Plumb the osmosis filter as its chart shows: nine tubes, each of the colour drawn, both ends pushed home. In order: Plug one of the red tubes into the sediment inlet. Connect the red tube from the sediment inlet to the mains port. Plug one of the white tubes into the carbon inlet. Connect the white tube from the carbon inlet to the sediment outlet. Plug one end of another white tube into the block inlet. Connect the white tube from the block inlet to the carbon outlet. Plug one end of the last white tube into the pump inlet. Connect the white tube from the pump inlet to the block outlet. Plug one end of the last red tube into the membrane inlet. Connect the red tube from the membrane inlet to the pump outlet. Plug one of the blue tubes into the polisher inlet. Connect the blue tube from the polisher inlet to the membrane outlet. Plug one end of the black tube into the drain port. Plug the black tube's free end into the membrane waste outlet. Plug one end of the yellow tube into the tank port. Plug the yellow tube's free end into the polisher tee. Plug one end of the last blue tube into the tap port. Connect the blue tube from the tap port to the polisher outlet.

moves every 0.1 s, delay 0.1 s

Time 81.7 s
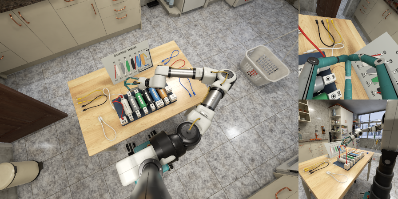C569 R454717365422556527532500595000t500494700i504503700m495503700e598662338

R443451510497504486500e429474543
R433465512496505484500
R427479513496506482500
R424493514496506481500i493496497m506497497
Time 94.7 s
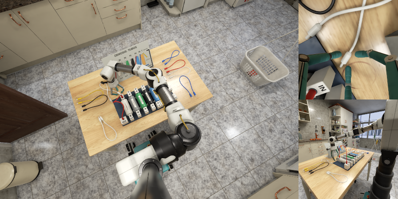C569 R430776373507600496551500586036t500476699i521512699m479512700e507678351

hold
hold
Rt500503500i498498500m503498499
Rt500505500i497497500m505497499
Rt500505500m505497500
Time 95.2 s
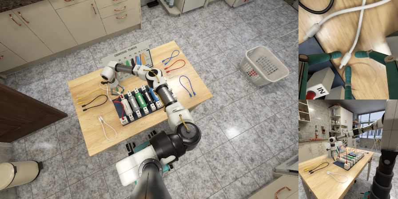C569 R430777373507600496551500586033t500477699i520512699m480511699e507678351

Rt500505500i497498500m504498500
Rt500505500i497498500m504498500
Rt500505500i497498500m504498500
Rt500501500i497498501m504497500
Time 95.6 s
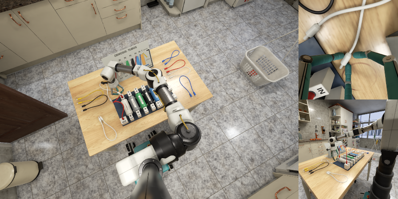C569 R430777373507600496551500586023t500483700i516510699m485509699e507678351

Rt500499500i497498501m499500500
Ri497498501
Ri496497500
Ri495497500
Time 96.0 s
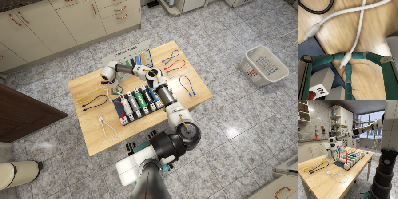C569 R430777373507600496551500586020t500482700i513508700m486509700e507678351

Ri495497500
Rt500506498i495497498m506496498
Rt500512496i489493495m513492495
Rt500518494i482489491m520488492
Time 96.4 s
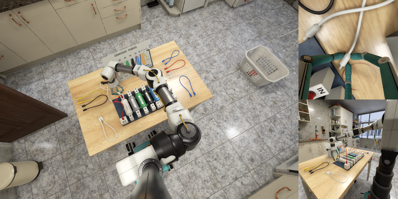C569 R430777373507600496551500586018t500482700i510506700m486509699e507678351

Rt500515495i487489493m512491495
Rt500513496i493489496m502494499
Rm500494500
Ri494488496m500494499
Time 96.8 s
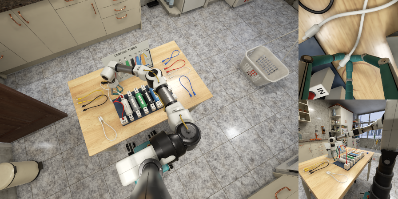C569 R430777373507600496551500586009t500484699i506506698m494506697e507678351

Rm500493499
hold
Rt500514495i495487496
hold
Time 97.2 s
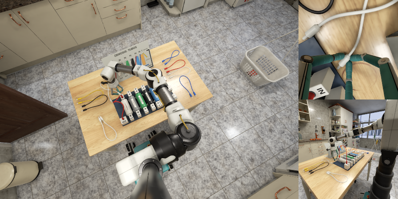C569 R430777373507600496551500586009t500484699i506506698m494506697e507678351

Rt500507498i497493498m500497500
Rt500500501i499500500m500500501
Rt500499500i501501500m499500500
Rt500499500m498501500
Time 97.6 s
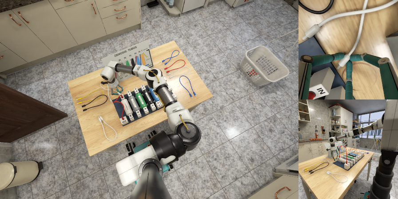C569 R430777373507600496551500586011t500482700i507507699m494507698e507678351

Rt500499499i502501499m497501499
Rt500498500i503501500m497501500
Rt500492500i511505501m490504501
Rt500493500i511505501m490504502
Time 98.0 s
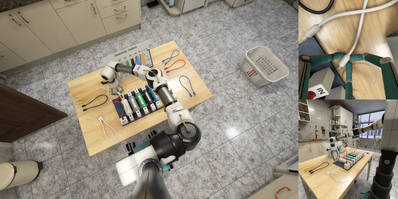C569 R430777373507600496551500586016t500480699i509508698m491508697e507678351

Rt500496500i509504501m491504502
Rt500501500i507502501m495502501
R500495499i505501501
R500488499i505501501
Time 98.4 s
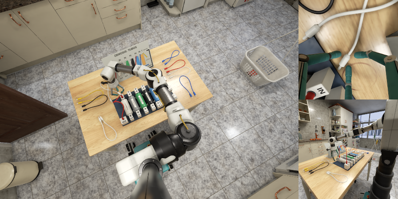C569 R430777373507600496551500586034t500475699i519512699m480512699e507678351

R500486499m499500500
R500488499i500499500
R500494498i499500500
hold
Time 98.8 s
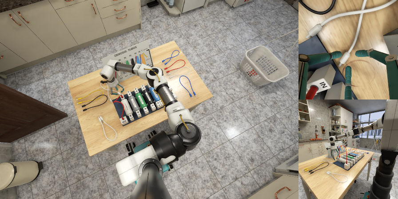C569 R430774373507600496551500586036t500476699i522512700m479512699e508677351

Ri499500500
hold
R500498499501500500500
R503492497502502503500
R506488496504504505500
R507493495504504506500
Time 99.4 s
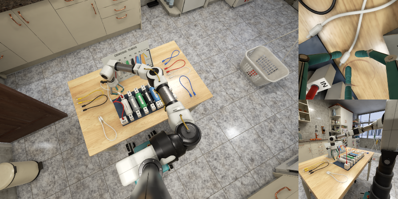C569 R431773373506600496552500586036t500476699i521512700m479512699e509676352

R506504496503503505500
R503514497
R501517498
R500514498
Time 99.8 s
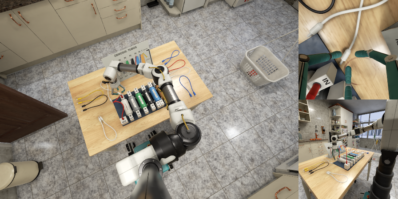C569 R432773373500600500555500584036t500476699i521512700m479512699e516676354

R499510499
R499505499
hold
hold
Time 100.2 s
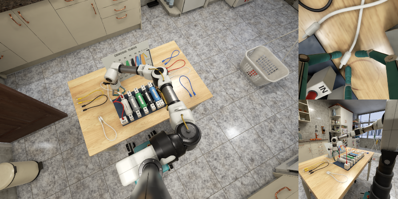C569 R432777373500600500555500584035t500476699i521512699m479512699e515678353

Rt500505500i496497500m504498500
hold
Rt500505500
Rt500505500i496498500m504498500
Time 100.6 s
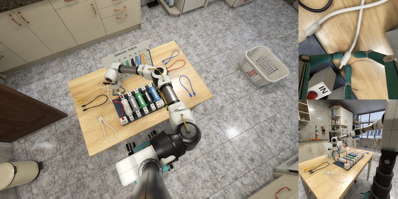C569 R432777373500600500555500584027t500480699i518510699m482511699e515678353

Rt500505500i496498500m503498500
Rt500505500i496498500m503498500
Rt500501500i496498500m504497500
Ri496497500m499500500
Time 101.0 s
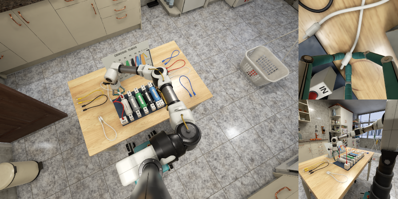C569 R432777372500600500555500584021t500484700i514509699m485510699e515678353

Rt500505498i496497498m504497498
R501501499t500512496i489493495m511493495
Rt500518494i482489492m519488492
Rt500517494i482488492
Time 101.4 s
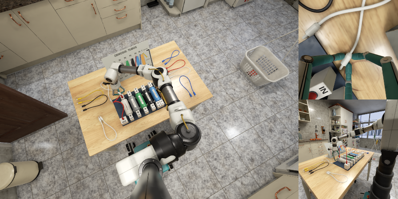C569 R432778372500600500555500584015t500485699i511508698m490508697e515678353

Rt500517494i485486493m509490496
Ri492487495m503490498
Ri494486496m503489498
Ri494485495
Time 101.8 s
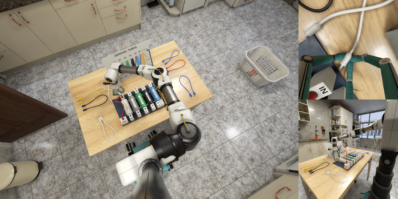C569 R432778372500600500555500584009t500485699i505507697m495507696e515678353

hold
Ri495484495m502488497
R500499499
R500491499
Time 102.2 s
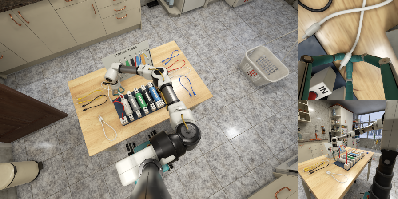C569 R432778373500600500555500584009t500485699i506507697m495506696e515678353

R500482499i496484496m500488498
R499471499
R499464498i497484496m499489499
R498456498
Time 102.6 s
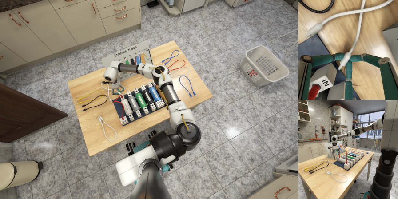C569 R432772373500600500555500584008t500484699i506506697m495505696e516676354

R498448498
R497439498t500519493i498485496m498488498
R497432498
R496425497500499500500
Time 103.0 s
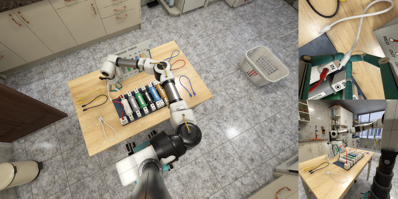C569 R431755372500600500555500584008t500483699i506505697m494505696e518668356

R495421497
R493419497500498500500
R492418497500498499500
R490418496500497499500
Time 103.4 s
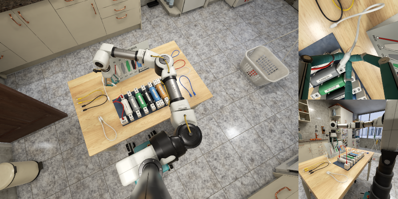C569 R429725372500600500553500585008t500483699i506505697m494504696e518652357

R488419495500497499500
R484421495500495500500
R481423495500494500500
R478429495500493500500t500521493m497489500
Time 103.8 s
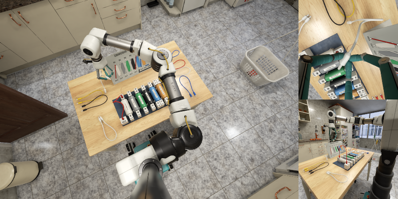C569 R425702371500600500550500587008t500483699i506505697m494504696e513642356

R477436495500492500500
R478446495500492500500
R479453496500492500500
R481463497501492500500
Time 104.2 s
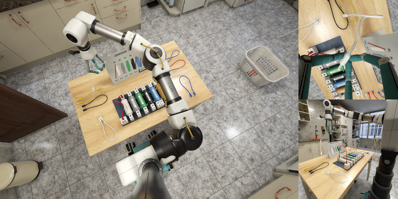C569 R418681370500600500542500591008t500483699i506505697m494505697e504630350

R483471497501493500500
R486480498501494500500
R489487498500495500500
R493493499
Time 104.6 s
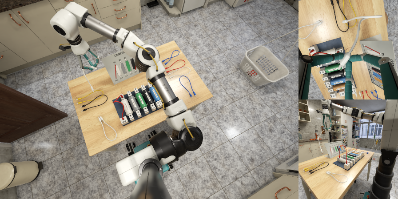C569 R413672370500600500535500594008t500483699i506505697m494505697e496625345

hold
R499498499
hold
hold
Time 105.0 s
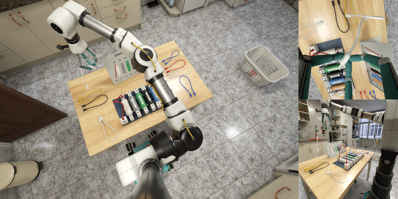C569 R412671370500600500533500595008t500483699i506505697m494505697e493624343

hold
hold
B497496500
B491485500
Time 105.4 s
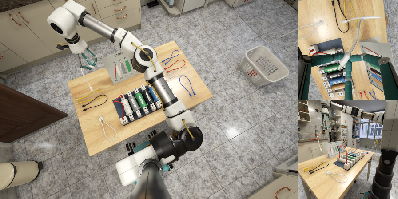C569 R412671370500600500533500595008t500483699i506505697m494505697e493624343

B482471500
B475460500
B471454500
B471455500
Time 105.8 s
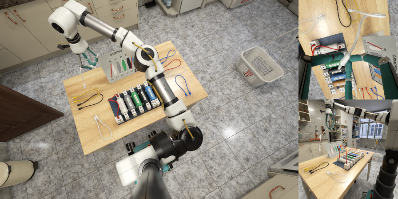C569 R415671371501600500533499595008t500483699i506505697m494505697e496624346

B475462500
B483475499
B492490499
hold
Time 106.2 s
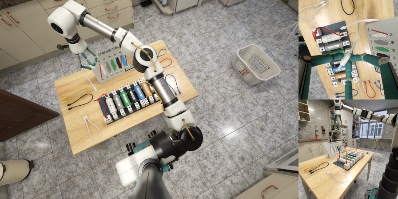C569 R409670369499600500533501594008t500483699i506505697m494505697e487624341

hold
hold
hold
R507498502500500501500
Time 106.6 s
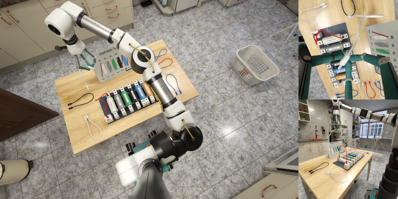C569 R411671369501600500532499595008t500483699i506505697m494505697e492624342

hold
hold
hold
hold
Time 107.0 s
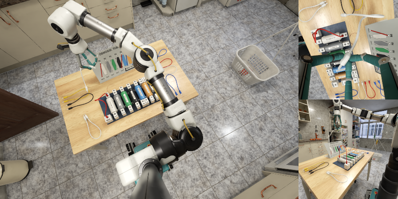C569 R412671370500600500532500595008t500483699i506505697m494505697e493624343

hold
hold
hold
hold
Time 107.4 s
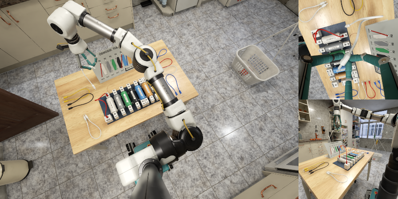C569 R412671370500600500532500595008t500483699i506505697m494505697e493624343

Rt500521492i499486497m498489498
R502500500500499500500
R508502507500495500500
R516505514500492500500
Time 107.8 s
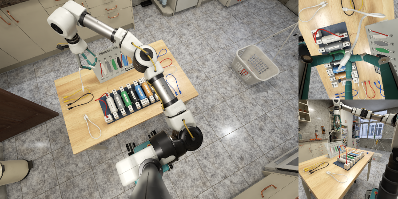C569 R412671370500600500532500595008t500483699i506505697m494505696e493624343

R521510517500490500500
R523515516500490500500
R523521515500490500500
R522526514500490500500
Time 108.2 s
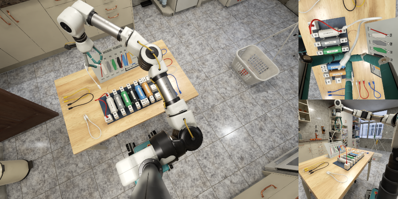C569 R420676377500600500520500598008t500483699i506505697m494505696e501627348

R522534512500491500500
R520540509500492500500
R516546504500494500500
R511550500500495500500
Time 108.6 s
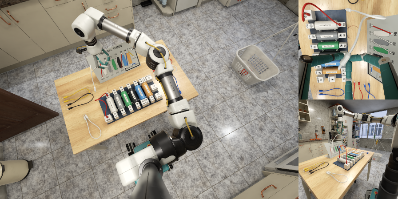C569 R426687380500600500511500599008t500483699i506505697m494505696e508632352

R504555495
R499558492
R496560489
R495561487
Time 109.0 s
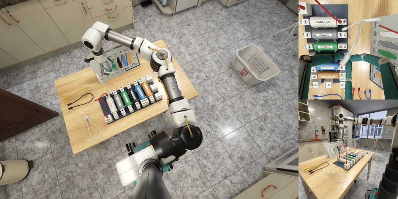C569 R427706379500600500508500600008t500483699i506505697m494505696e513641355

R494560486500500501500
R494559485501500502500
R494555485501501504500
R494551485502502507500
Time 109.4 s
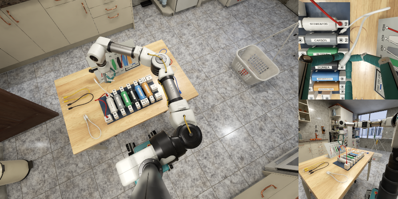C569 R426726375499600500508500600008t500483699i506505697m494505696e513652356

R496544486502503510500
R497539488503503513500
R498533490504504517500
R499527492505504520500
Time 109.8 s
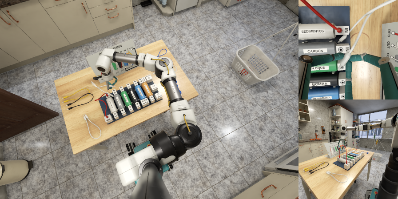C569 R424742371488599503511498599008t500483699i506505697m494505696e519661357

R500520493506505524500
R501515494506506527500
R502511495506506530500
R502510495506506531500
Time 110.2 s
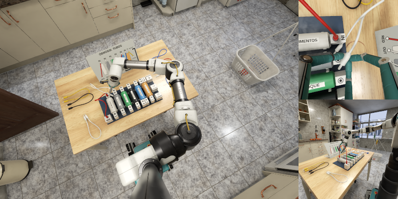C569 R421749370458590513520495598008t500483699i506505697m494505696e540672358

R502509496505505530500
R501509496504505528500
R500508497504504525500
R500508496503503521500
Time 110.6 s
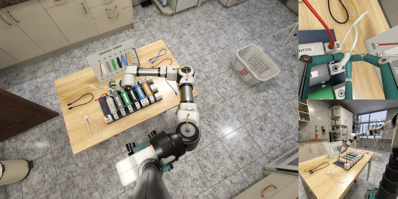C569 R420751370435573520526497596008t500483699i506505697m494505696e553679355

R500506496503503517500
R500506497502502514500
R500505498502502511500
R500505498501501507500
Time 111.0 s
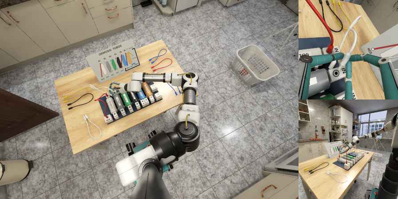C569 R419752370423558524529499596008t500483699i506505697m494505696e561688350

R500503498501501504500
hold
hold
hold
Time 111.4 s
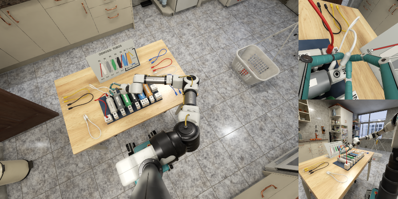C569 R419753370420554526531500595008t500483699i506505697m494505696e563692348

hold
R500489499
R500478499
R499467499e504481507
R499461497
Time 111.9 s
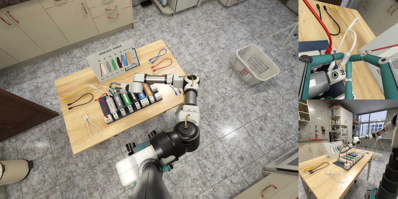C569 R419749370420554526531500595008t500483699i506505697m494505696e564691348

R499453497499500500500
R500446498
R500437499498501499500
R499430498498501499500
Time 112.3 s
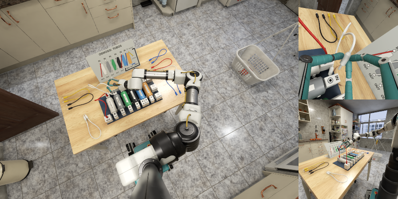C569 R419734370420555526531501595008t500483699i506505697m494505696e565684351

R498424498497502499500e500463510
R499421498496502498500e498460510
R499418499494503498500e495457510
R500417500493504497500e491458509
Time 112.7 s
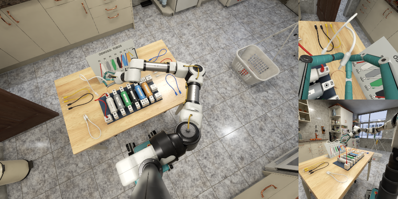C569 R419709370422557525533504594008t500483699i506505697m494505696e565672354

R499418500491506496500
R499419500489508494500
R499423500486510493500
R499428501484513492500
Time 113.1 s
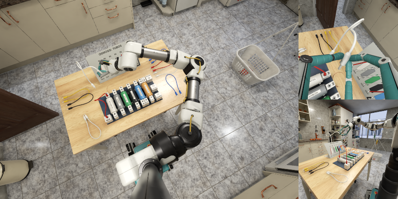C569 R419683371427563524540512591008t500483699i506505697m494505696e560657357

R499436503482516491500
R498444503480518489500
R498453504479521487500
R498462504478524486500
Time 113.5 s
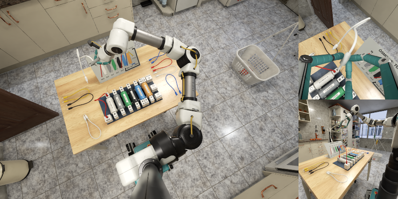C569 R420663372439576521558525577008t500483699i506505697m494505696e548642359

R498473505479527485500
R498484505479528484500
R498496506481530483500
R498505506482530483500
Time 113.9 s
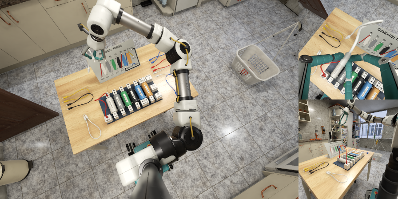C569 R421655374459590515582529549008t500483699i506505697m494505696e533629357

R498515506485530483500
R498524505487529484500
R499532504489526485500
R499539504491523486500
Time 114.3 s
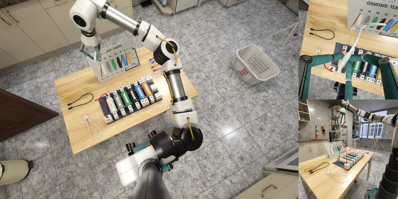C569 R422661376481598508598518513008t500483699i506505697m494505696e518624353

R499545503493519488500
R499550502495516490500
R500555501497512493500
R501558500498509495500
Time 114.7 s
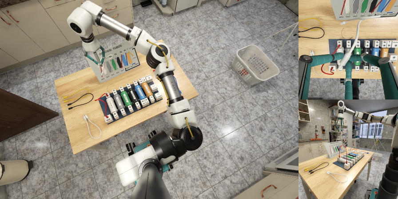C569 R423677377496600501599504490008t500483699i506505697m494505696e509629352

R502560499
R503560499500502498500
R505560498
R506559498
